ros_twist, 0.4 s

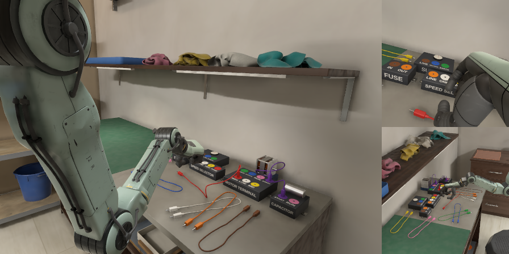R 704 73 75, 38 28 -88, 86 -46 22, 11, tips 22 35 129, 23 77 131, 8 53 89, -13 48 80. Base. Camera -123 -340 468, 87 42 -25, 45 -89 3

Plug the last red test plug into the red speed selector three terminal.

twist: {linear: {x: 0.001, y: 0.031, z: -0.096}, angular: {x: 0.26, y: 0.41, z: 0.09}}
gripper: {position: 0.010}
thumb: {thumb_x: 0.000, thumb_y: 0.000, thumb_z: 0.000}
index: {index_x: 0.000, index_y: 0.000, index_z: 0.000}
middle: {middle_x: 0.000, middle_y: 0.000, middle_z: 0.000}
ring: {ring_x: 0.000, ring_y: 0.000, ring_z: 0.000}
cmd_vel: {linear: {x: 0.000, y: 0.000}, angular: {z: 0.000}}
